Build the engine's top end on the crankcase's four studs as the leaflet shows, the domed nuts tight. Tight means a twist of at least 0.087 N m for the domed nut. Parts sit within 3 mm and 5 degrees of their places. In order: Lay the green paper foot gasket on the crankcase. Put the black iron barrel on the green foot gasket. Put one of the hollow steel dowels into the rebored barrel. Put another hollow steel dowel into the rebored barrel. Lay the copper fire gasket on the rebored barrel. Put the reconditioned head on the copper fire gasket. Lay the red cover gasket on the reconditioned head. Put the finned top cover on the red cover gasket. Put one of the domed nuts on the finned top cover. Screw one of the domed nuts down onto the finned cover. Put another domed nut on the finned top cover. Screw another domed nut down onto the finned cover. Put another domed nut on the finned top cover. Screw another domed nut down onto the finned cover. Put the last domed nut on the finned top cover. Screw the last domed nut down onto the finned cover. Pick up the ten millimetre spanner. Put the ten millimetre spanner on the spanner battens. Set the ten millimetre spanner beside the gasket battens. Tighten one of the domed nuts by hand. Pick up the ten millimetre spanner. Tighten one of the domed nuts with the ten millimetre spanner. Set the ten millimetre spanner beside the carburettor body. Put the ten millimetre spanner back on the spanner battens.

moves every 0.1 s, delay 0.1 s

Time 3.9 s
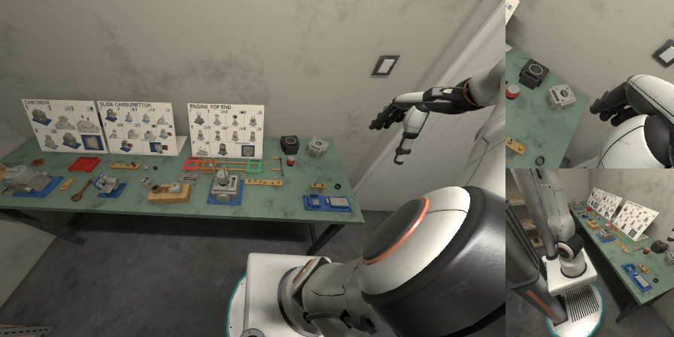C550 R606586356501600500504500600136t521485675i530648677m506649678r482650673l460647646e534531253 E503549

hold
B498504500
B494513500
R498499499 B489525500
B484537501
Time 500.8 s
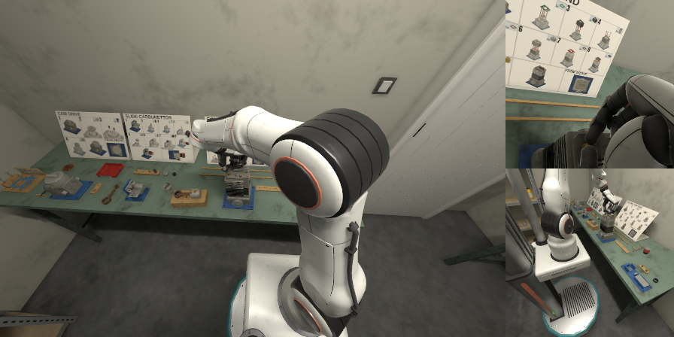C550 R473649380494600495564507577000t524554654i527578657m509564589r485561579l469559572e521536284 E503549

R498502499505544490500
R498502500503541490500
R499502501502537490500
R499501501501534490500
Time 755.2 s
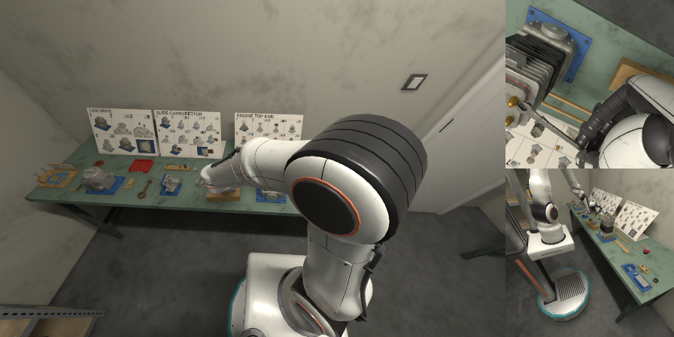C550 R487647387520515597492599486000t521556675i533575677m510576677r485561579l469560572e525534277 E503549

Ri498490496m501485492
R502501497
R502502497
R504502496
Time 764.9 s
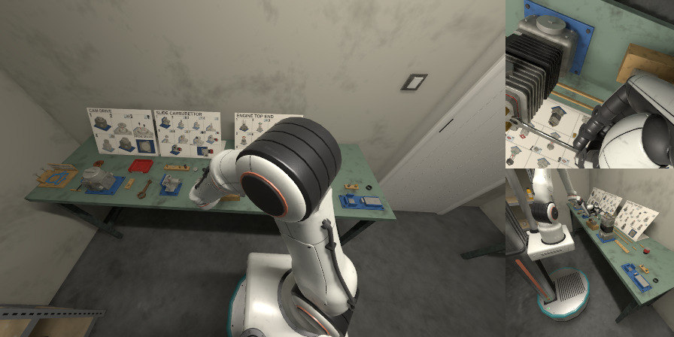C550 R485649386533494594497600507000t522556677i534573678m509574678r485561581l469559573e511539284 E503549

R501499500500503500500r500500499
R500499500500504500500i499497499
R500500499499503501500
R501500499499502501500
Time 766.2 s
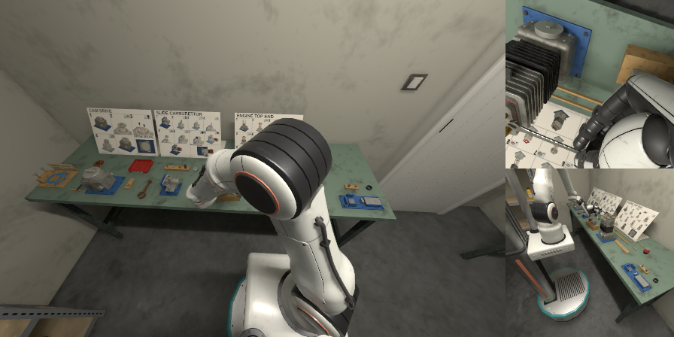C550 R486650386537495593497600506000t522554677i533573678m510575679r486561580l469559573e509540285 E503549

R505498504501495500500
R505500505501494500500
R505500505501494501500
R506499505501494501500t500510497i500498499
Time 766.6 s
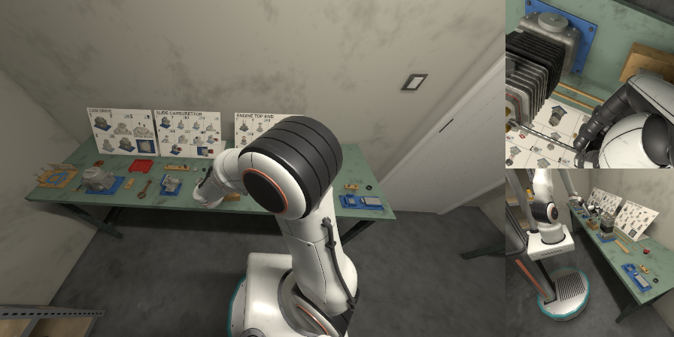C550 R487650388530494595496600507000t522554677i533573678m510575679r486561580l469559573e512539285 E503549

R507499505500493500500
R506500504500494500500
R505499504501495500500
R504499503501495500500
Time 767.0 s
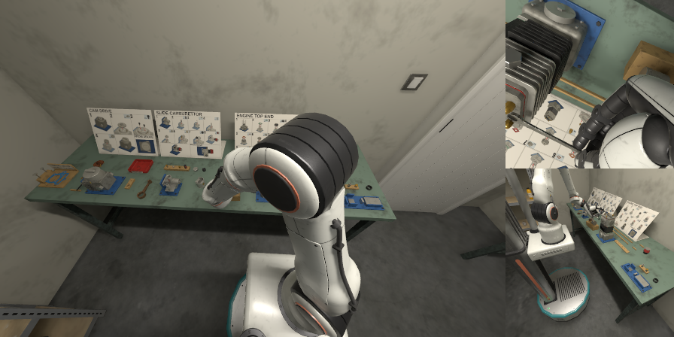C550 R488650390522493597495600508000t521554677i534574678m510576680r486561580l469559573e515538284 E503549

R504499502500496501500
R503500501
R502500500500499500500
Rt501508498i499499500m499493497r500499501
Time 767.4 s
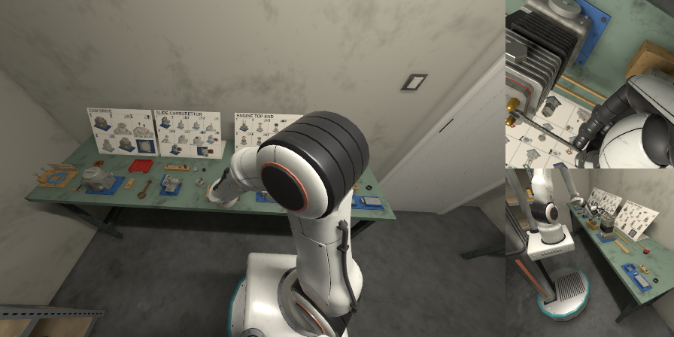C550 R489650392517493598494599508000t521554677i534574678m510576680r486561580l469559573e517537284 E503549

R501499500r500499502l501499502
hold
Ri500498499m499492496
R501498500t502509497i500497499
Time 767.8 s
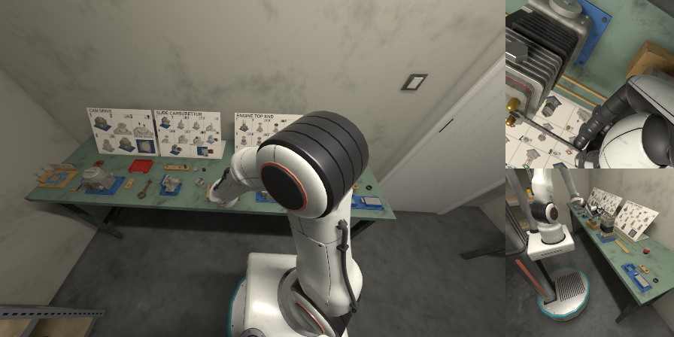C550 R489650392517493598494599508000t521554677i534574678m510577680r486560582l470558575e517537284 E503549

R500495500t502510497r500500499l500500499
R499493499l500501499
R499494497i499497499r500501498
R498496496501499500500t501507498i499497499r500500499
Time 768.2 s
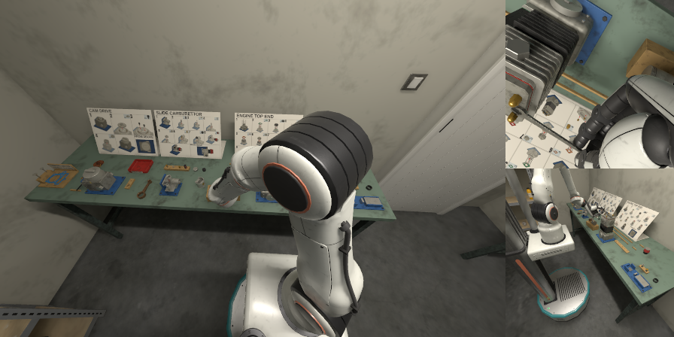C550 R489649392517493598494600508000t521555677i534575679m510576680r486560582l469558574e518537283 E503549

R498498494503499500500r500500501l500499501
R498499492r500499502
R497499492503500500500t501508498l501499502
R497499492503499500500
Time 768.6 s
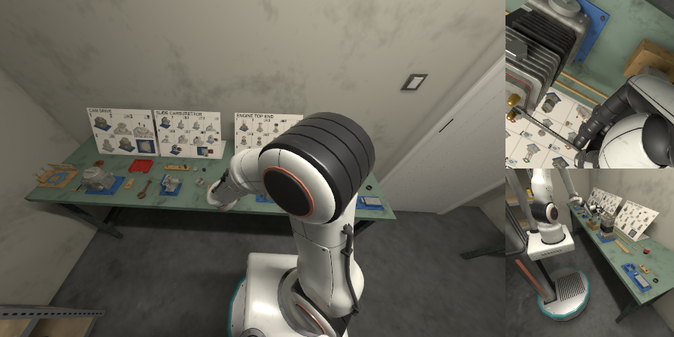C550 R488648389516491598494599510000t522554677i534575679m509575679r486560582l469558575e518537282 E503549

R498500493502499500500
R500499495
R500499498501500501500
hold
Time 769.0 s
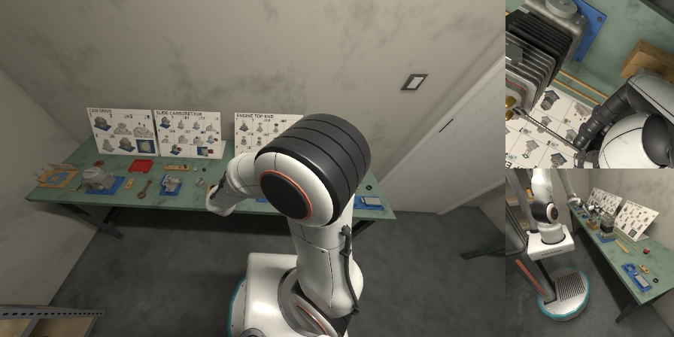C550 R486648387515488598494599513000t522554677i534575679m509575679r486560583l470558576e517537282 E503549

hold
R501499499
R501497499
R501494499
R501492500
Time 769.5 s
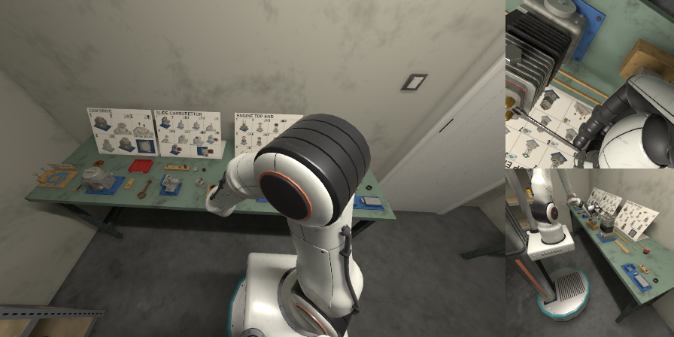C550 R486647386515487598493599514000t522554677i534575679m509575679r486560583l470558576e517537281 E503549

R501491500
R501492500500501499500
R500496499500502498500
R499500500500503497500
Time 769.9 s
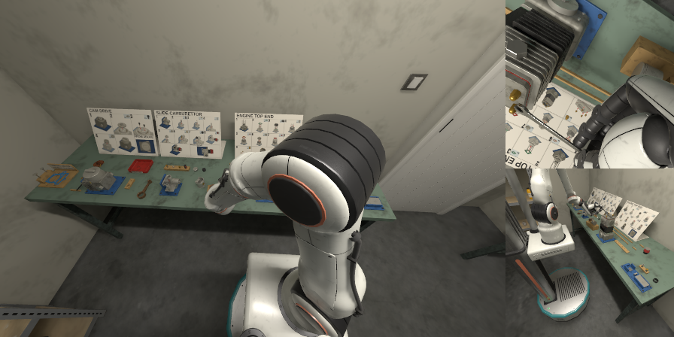C550 R486644387516487598494599514000t522554678i534575679m509575679r486560583l470558576e519536280 E503549

R499502500500504497500
R499502500501505497500
R499502499501504497500t500508498m499495498r500500501
R499502499500504497500
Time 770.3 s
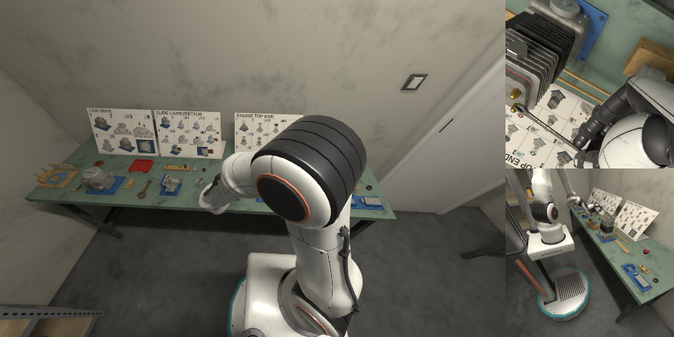C550 R486645387520486597499599514000t522554678i534575679m509575679r486560583l470558576e515537282 E503549

R500501500500503498500
R501501500500502498500
R501500499500501499500
hold
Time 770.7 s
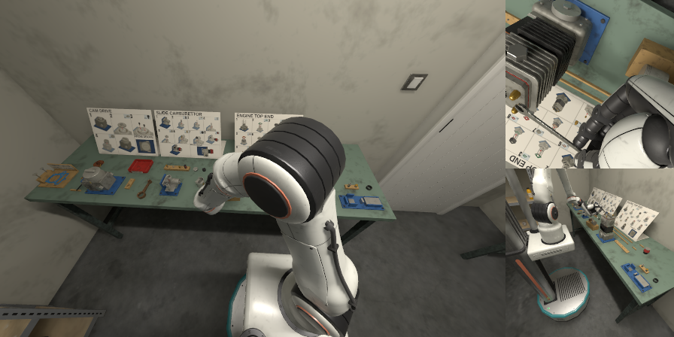C550 R485646387524485596503599514000t522554678i534575679m509575679r486560584l470558576e512539283 E503549

hold
hold
R501501500500500499500
R501503500500501498500
R501504499500501498500
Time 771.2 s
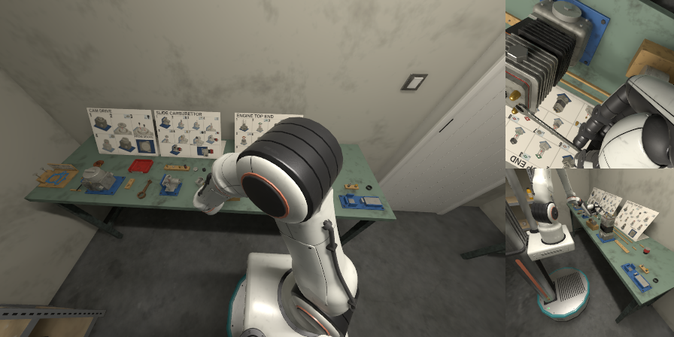C550 R485646387524485596504599514000t522554678i534575679m509575679r486560584l470558576e511539284 E503549

R501504499500501497500
R501504499
R501504500500500498500
R501503500500500498500
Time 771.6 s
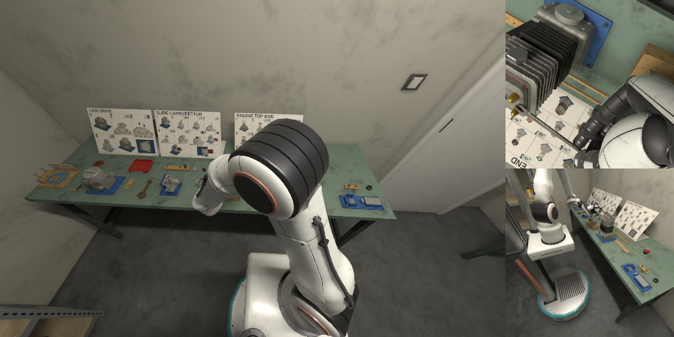C550 R485648386525484596508599514000t522554678i534575679m509575679r486560584l470558576e508541285 E503549

R501503499
R501503499
R502502499
R502502500
